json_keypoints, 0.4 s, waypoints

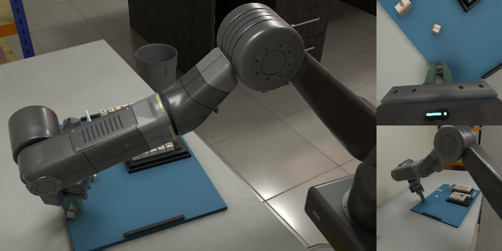R 698 -160 34, -13 -23 -96, -85 53 0, 15. Base. Camera 697 492 685, -28 -75 -60, -94 35 -1
{"arm": {"points": [713.8, -132.6, 149.4, 712.7, -168.9, 33.7, 682.7, -150.4, 33.6]}, "base": [0.0, 0.0, 0.000]}

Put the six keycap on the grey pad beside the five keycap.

{"arm": {"points": [707.4, -137.3, 171.1, 705.3, -172.8, 55.4, 677.5, -156.3, 55.3]}}
